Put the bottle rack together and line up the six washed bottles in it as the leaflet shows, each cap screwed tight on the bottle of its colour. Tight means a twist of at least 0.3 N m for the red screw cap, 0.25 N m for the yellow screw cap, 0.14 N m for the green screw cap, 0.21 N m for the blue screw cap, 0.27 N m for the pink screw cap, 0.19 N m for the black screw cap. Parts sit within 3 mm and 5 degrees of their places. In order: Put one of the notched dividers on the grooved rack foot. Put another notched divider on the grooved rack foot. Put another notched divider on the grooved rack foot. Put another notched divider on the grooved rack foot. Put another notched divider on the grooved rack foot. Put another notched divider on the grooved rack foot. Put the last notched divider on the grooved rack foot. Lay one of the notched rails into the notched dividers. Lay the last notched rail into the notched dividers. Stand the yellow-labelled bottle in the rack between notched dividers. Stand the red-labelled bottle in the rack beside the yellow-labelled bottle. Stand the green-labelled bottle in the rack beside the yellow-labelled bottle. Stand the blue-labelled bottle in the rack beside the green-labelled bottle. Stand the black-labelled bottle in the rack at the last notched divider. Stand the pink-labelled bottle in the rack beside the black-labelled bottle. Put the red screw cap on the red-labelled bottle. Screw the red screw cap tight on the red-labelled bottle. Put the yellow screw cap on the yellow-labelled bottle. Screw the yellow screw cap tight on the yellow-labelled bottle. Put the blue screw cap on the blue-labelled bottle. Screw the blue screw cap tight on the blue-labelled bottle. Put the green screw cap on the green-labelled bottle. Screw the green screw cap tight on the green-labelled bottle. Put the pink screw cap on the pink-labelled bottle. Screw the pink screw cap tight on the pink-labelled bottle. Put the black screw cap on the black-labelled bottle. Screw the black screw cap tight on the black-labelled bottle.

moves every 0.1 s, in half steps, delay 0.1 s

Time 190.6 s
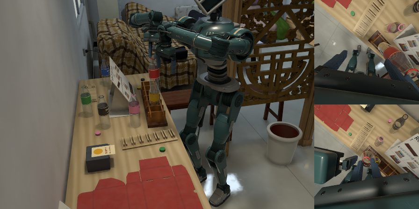C529 R490649637490595471407502538023e462609718 L506650617499600500438500578110e566607573

R502608493504484505500e489562494
R500586497
R502556499
R500526500
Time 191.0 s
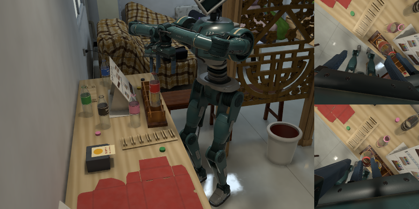C529 R490664636490596473406500533023e461619717 L506650617499600500438500578110e566606573

hold
hold
R500500503
hold
R500502500
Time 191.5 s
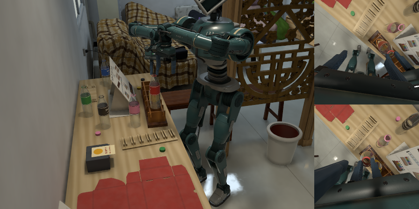C529 R490665636490596472406500533023e461620718 L506650617499600500438500578110e565606573

R500512500
R501522502499498498500
R501528502
R500532500
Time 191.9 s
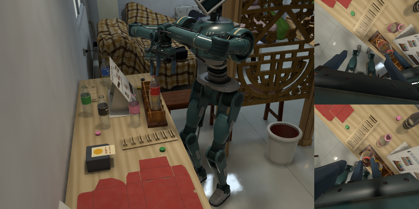C529 R490668636491595472405500532023e461622718 L506650617499600500438500578110e565606573

R500544500
R498566501
R498588501
R496576493
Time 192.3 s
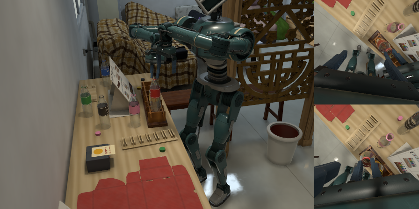C529 R490680636491596472405501532023e460628719 L506650617500600500438500578110e566606573

R502540499
R503522503
R500512500
hold
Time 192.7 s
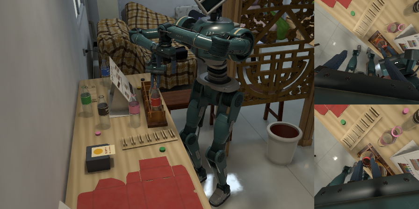C529 R490686636491595472405501532023e461631719 L506650617499600500438500578110e566606573

hold
hold
hold
hold
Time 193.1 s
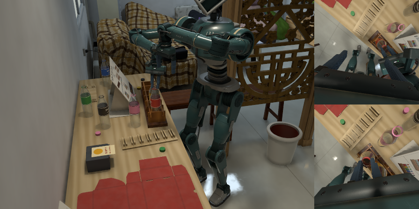C529 R490686636491596472405501532023e461631718 L506650617499600500438500578110e566606573

R500500500500500500521
hold
hold
hold
hold
